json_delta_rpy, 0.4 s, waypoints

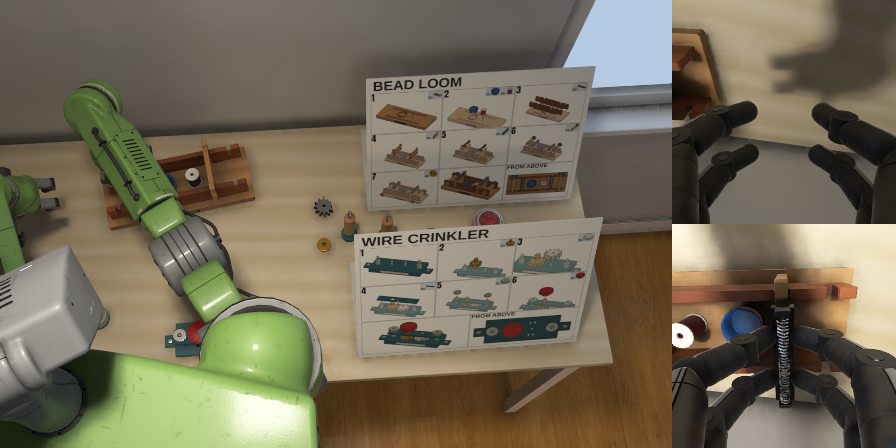R 568 89 109, 0 0 -100, -17 99 0, 10, tips 19 -13 145, 18 13 145, -18 13 145, -18 -13 145. L 504 263 148, 33 5 -94, -18 98 -1, 39, tips 18 28 146, 18 -28 146, -18 -28 146, -18 28 146. Base. Camera -103 -269 1469, 37 -2 -93, -6 -100 0

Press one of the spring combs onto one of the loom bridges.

{"right": {"position": {"x": -0.1, "y": -0.2, "z": -10.6}, "rotation": {"roll": -0.5, "pitch": -0.7, "yaw": 0.0}, "grip": 0.00, "thumb": {"thumb_x": 0.0, "thumb_y": 21.5, "thumb_z": -11.5}, "index": {"index_x": 0.0, "index_y": -30.0, "index_z": -17.0}, "middle": {"middle_x": 0.0, "middle_y": -30.6, "middle_z": -17.5}, "ring": {"ring_x": 0.0, "ring_y": 30.0, "ring_z": -17.0}}, "left": {"position": {"x": -0.3, "y": -0.4, "z": 0.3}, "rotation": {"roll": 0.1, "pitch": 0.0, "yaw": 0.0}, "thumb": {"thumb_x": 0.0, "thumb_y": 0.1, "thumb_z": 0.0}, "index": {"index_x": 0.0, "index_y": 0.0, "index_z": -0.1}, "middle": {"middle_x": 0.0, "middle_y": -0.1, "middle_z": -0.1}, "ring": {"ring_x": 0.0, "ring_y": 0.1, "ring_z": -0.1}}}
